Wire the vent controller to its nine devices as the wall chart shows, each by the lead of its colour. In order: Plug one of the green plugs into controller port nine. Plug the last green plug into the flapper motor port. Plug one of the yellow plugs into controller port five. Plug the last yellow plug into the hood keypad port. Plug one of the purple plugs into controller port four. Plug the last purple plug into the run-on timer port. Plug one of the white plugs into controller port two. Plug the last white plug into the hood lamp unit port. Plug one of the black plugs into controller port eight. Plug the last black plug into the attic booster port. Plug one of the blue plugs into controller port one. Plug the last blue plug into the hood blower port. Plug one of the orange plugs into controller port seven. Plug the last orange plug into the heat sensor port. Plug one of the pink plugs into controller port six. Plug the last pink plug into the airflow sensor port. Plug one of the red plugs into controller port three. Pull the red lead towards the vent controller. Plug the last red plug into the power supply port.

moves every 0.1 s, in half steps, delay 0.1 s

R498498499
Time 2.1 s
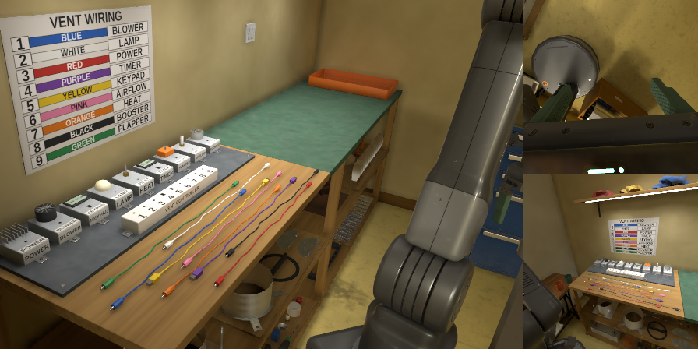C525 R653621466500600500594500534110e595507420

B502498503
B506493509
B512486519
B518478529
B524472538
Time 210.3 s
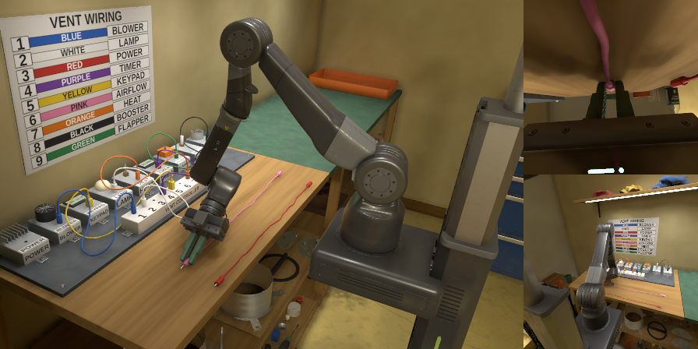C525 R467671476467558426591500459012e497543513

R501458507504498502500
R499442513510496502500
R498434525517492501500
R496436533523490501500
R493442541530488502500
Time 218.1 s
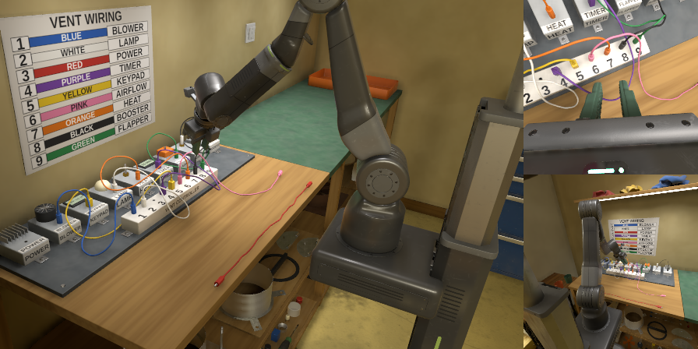C525 R468628552485588546565474572023e534510499

R546506540502476470500
R547508538502474470500
R547512538502474470500
R547514538502474470500
R545516537502474470500
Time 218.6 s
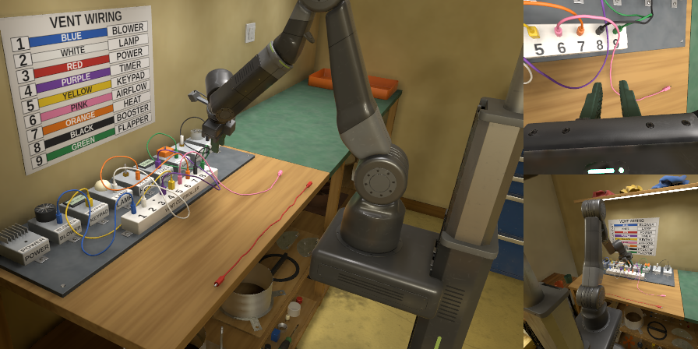C525 R480630562498589545537459583023e534511504

R545518537502476470500
R547518538502476470500
R544518539502474470500
R545518537504474471500
R545518537504474471500
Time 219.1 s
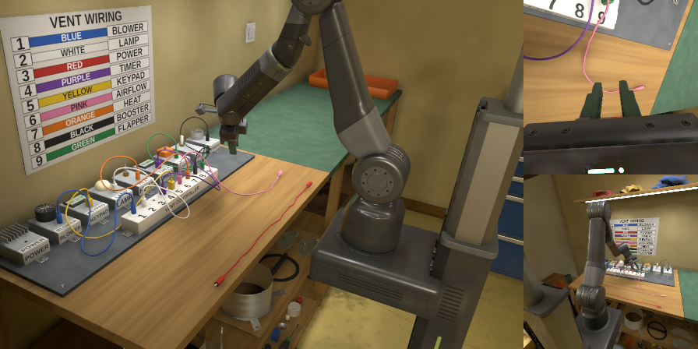C525 R491635572512588547504453588023e531514511

R545516537502474470500
R546516540502474470500
R544516539501476472500
R545516537501476472500
R545518537502474470500
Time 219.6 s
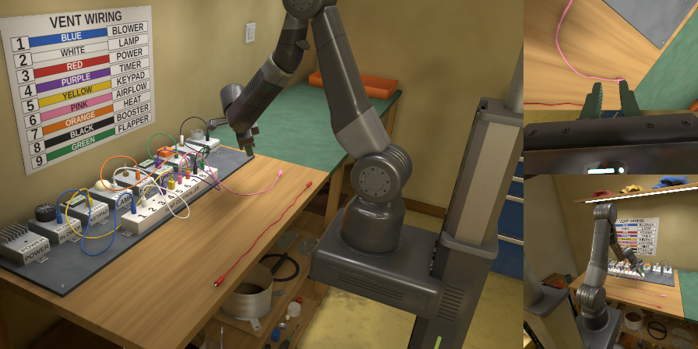C525 R503640583523582552471455584023e529518519

R544516539504474471500
R542518538504474471500
R541518535502474470500
R537522531501474472500
R533524530503474473500
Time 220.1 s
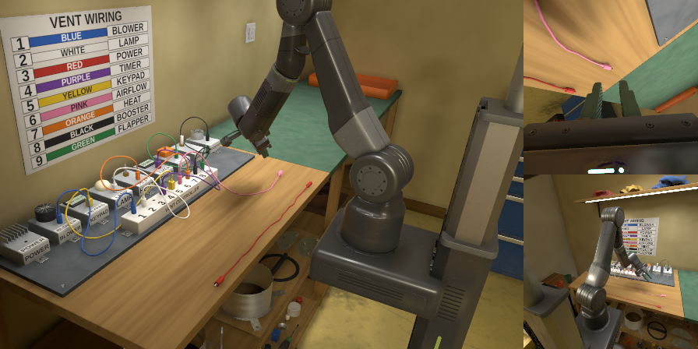C525 R514645593531574559440466573023e527523529

R530528526502474470500
R526532525502474470500
R522534520503474473500
R521536518503474473500
R519536517501476472500
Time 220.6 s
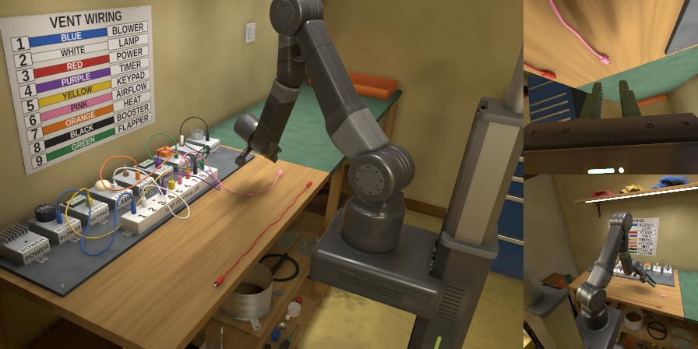C525 R521654600534565568418484555023e523532540

R517534516500478474500
R513524510502482481500
R511514505501488487500
R505506502
hold
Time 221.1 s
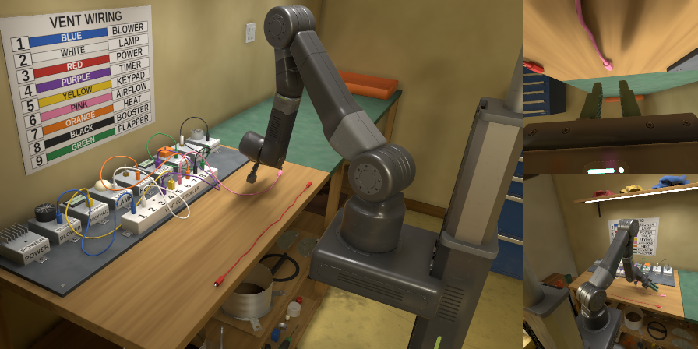C525 R525661603534558574409500541023e522539548

hold
hold
R506504507502494501500
R512514518502488501500
R519524532500480500500
R520528539500476500500
